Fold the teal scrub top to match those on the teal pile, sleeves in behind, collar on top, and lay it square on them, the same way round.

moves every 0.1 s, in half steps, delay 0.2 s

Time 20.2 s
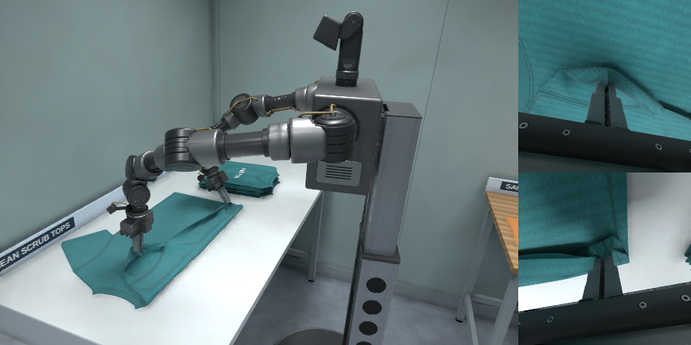C522 R473691620548585480538500592003e489591634 L404684519493600503538500593003e452583484

hold
hold
hold
hold
hold
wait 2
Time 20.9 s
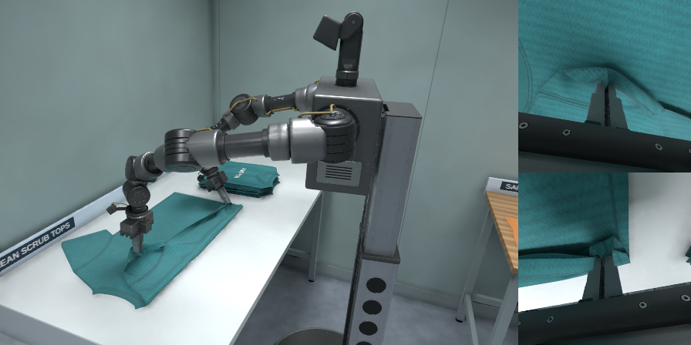C522 R473691620548585480538500592003e489591633 L405684519493600503538500593003e452583484

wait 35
R502500498 L503500495 B501500499
R505500497 L507500494 B503500498
R509500496500498500500 L509500494 B505500497
R511500495 L513500493 B507500495
R513500493 L516500490 B508500494
R516500490 L520500487500498500500 B510500493
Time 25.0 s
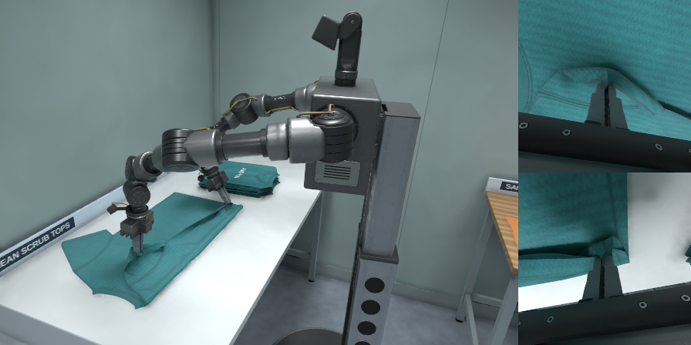C522 R473691621548586480538500592003e489590635 L405685519493600503538500592003e451583483

R518500488500498500500 L523500484 B511500493
R517498486 L526498479500498498500 B512500492
R518500483500496500500 L529500474500496498500 B513500491
R518500481 L530500474 B515500490
R522500480499496498500 L534500470500496500500e497484457 B516500489
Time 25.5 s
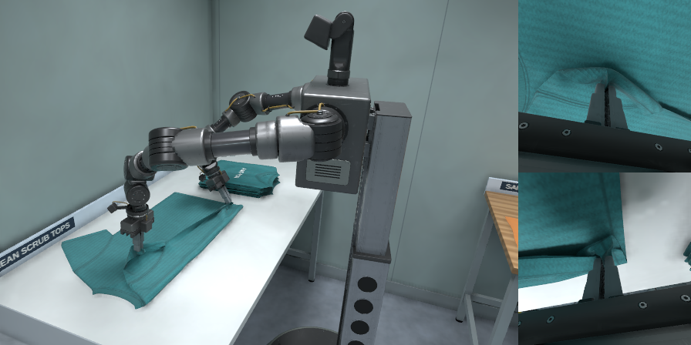C522 R474691622548586480540500592003e488590642 L404684521493600503539500592003e444581480

R521500480499496498500 L533500470e497484459 B516500489
R523500477500496500500 L536500467500496500500e499490452 B516500489
R522500475500496500500 L538498464500496500500 B517500489
R522498475500496500500 L537498464500496500500 B518500488
R520498475500496500500 L537500464499496498500 B518500488
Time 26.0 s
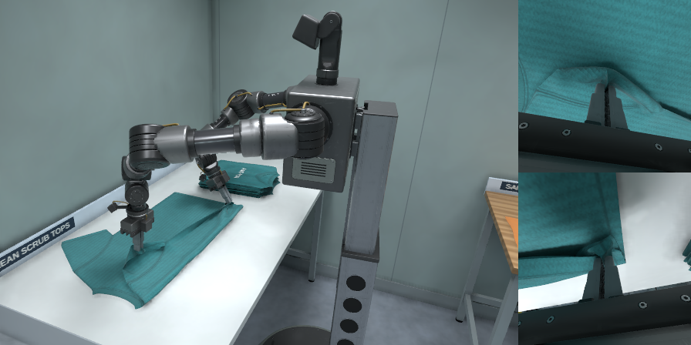C522 R475691622548585479540500592003e486589650 L404685522493600503540500592003e433578476

R520500477500496500500 L537502465499494498500 B518500488
R520500477499494498500 L537502465 B517500489
R521500474500494500500 L537500465500496500500 B516500489
R519498475 L534500463500496500500 B515500489
R519498476500496500500e500496500 L534498465500494500500 B515500489
